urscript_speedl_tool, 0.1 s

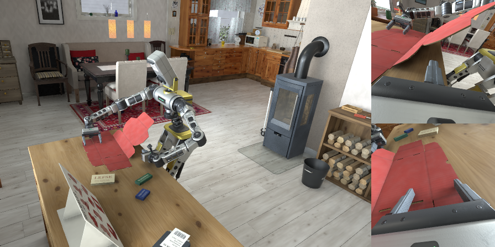R -616 948 1721, 39 46 -80, -90 0 -44, 100. L -229 921 1591, -56 14 82, 82 0 57, 0. Base. Camera 1795, 2 40 92, 100 -6 0

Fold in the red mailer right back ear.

speedl(in_tool([0.000, 0.000, 0.000, 0.00, 0.00, 0.00]), a=5) # right
rq_move(24) # right
speedl(in_tool([-0.008, -0.011, 0.006, 0.00, 0.00, 0.00]), a=5) # left
rq_move(255) # left
set_base([0.000, 0.000, 0.00])
